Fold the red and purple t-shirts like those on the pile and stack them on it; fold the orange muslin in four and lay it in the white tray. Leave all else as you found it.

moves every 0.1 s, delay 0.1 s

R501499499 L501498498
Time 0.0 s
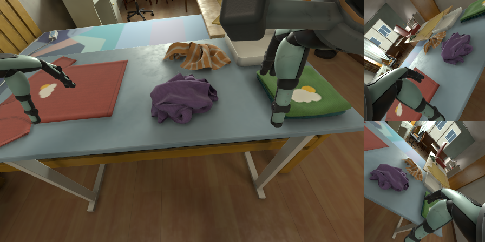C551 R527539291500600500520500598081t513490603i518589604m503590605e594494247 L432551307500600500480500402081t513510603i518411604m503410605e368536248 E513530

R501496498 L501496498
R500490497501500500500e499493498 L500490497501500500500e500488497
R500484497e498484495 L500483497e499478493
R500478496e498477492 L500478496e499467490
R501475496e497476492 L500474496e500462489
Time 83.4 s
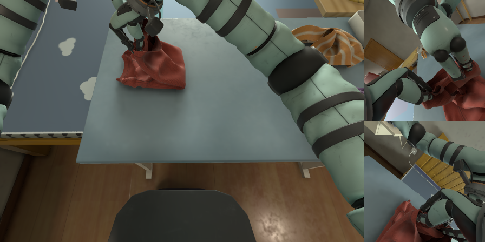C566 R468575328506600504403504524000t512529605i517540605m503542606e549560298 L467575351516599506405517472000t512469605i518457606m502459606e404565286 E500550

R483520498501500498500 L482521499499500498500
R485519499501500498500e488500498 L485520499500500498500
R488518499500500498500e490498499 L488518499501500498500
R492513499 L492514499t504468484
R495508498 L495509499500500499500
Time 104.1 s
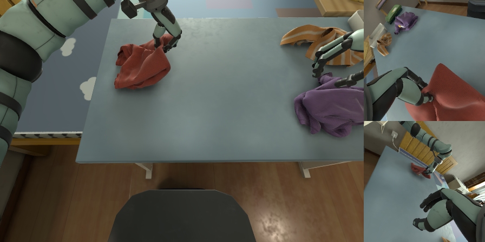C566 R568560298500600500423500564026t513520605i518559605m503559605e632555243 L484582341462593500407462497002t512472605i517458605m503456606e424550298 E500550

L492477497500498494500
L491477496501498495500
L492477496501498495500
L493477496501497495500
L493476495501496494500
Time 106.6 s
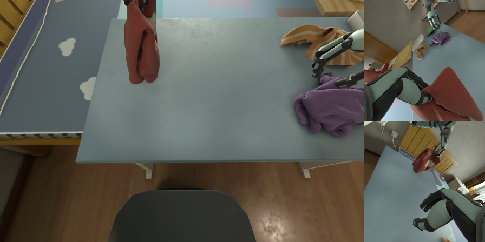C566 R568560298500600500423500564026t513520605i518559605m503559605e632555243 L477550333495600500406495466002t511471605i517457605m502455606e404540291 E500550

hold
L499497498
R499493498e503483493 L499492498501500500500e500492498
R499485497501500500500e505464485 L500485497e500481494
R500478496e504454482 L500477496e501471491
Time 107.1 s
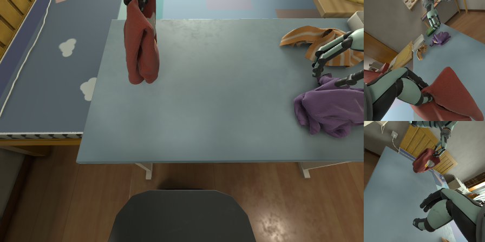C565 R568560299500600500423500564026t513520605i518559605m503559605e633550240 L477550334495600500406495466002t511471605i517457605m502455606e404539291 E500550

R500474496e502450484 L499473496501500500500e502467490
R500471498e500447486 L499470498e503467491
R500474499e499455490 L499475499e504472493
R499479500e499465493 L499480500e504477494
R499480500e499468494 L499480501e504478494
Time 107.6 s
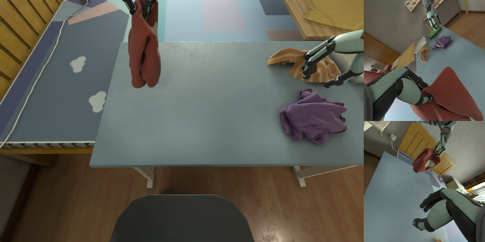C561 R568562307500600501423500564026t513520605i518559605m503559605e633540242 L477552342495600501406495466002t510471605i517457605m502455606e405537295 E500550

R500480499e499470495 L499480500e504478494
R500480498e499473496 L499481498e504479494
R500478498e499474498 L499479498e505479495
R500480499e499478499 L499480500e506479495
R500481500e499480500 L499482501e505479495
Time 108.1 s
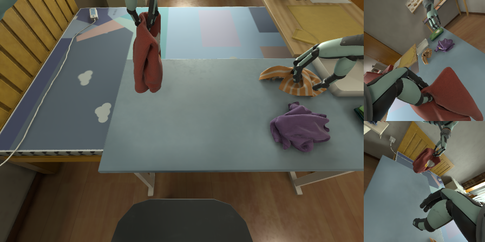C558 R568565315500600501423500564026t513520605i518559605m503559605e632538247 L477555349495600501406496466002t510471605i517457605m502455606e407538299 E500550

R499483500e499481501 L500484500e505481495
R499489500e499486501 L500490500500500500500e504487497
R499495500499500500500e499493501 Le503495499
hold
L499498500
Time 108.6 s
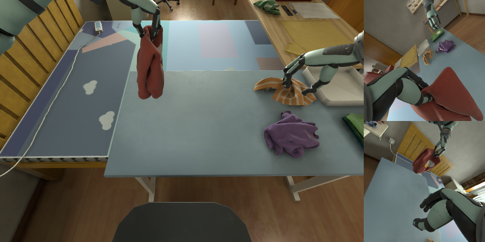C556 R568569319500600499423500564026t513520605i518559605m503559605e632539251 L477559354495600501406495466002t510471605i517457605m502455606e408541301 E500550

hold
L499497498500500500500
R500498497
B500499500
B499495500
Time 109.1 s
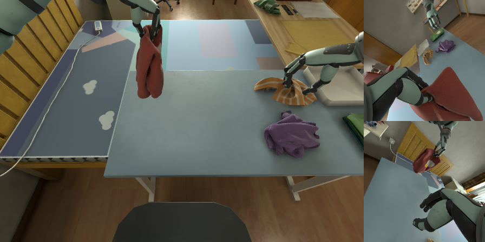C556 R568569319500600500423501564026t513520605i518559605m503559605e632539250 L477559353495600500406495466002t510471605i517457605m502455606e408540301 E500550

B498489500
L502497498500500500500 B497483500
B496477500
B494471500
B493465500
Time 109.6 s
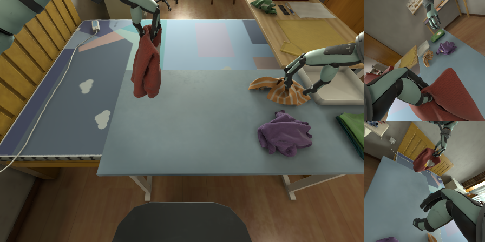C556 R568569319501600499423501564026t513520605i518559605m503559605e633538250 L478559353495600500406495466002t510471605i517457605m502455606e409540300 E500550

B492460499
B492456499
B491452500
B490447500
B489443499
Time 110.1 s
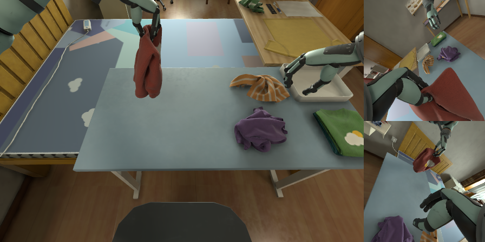C556 R568569319501600499423501564026t513520605i518559605m503559605e633539250 L478559353495600500406495466002t510471605i517457605m502455606e409540300 E500550

B489439499
B488436500
B487434500
B487432499
B487430499
